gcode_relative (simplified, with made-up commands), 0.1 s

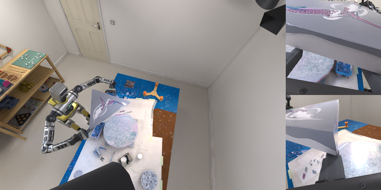R 503 -133 1119, 38 91 -15, 92 -37 8, 0. L 469 280 1118, 27 -93 -23, -96 -26 -7, 110. Base. Camera 1085 -384 2489, -16 53 -83, 92 38 7

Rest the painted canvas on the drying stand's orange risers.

T1 G91 G1 X0.0 Y0.0 Z0.0 A0.0 B0.0 C0.0 S0.3
T2 G91 G1 X0.0 Y0.0 Z0.0 A0.0 B0.0 C0.0 S110.0
M100 (base) -2.0 0.0 -0.5
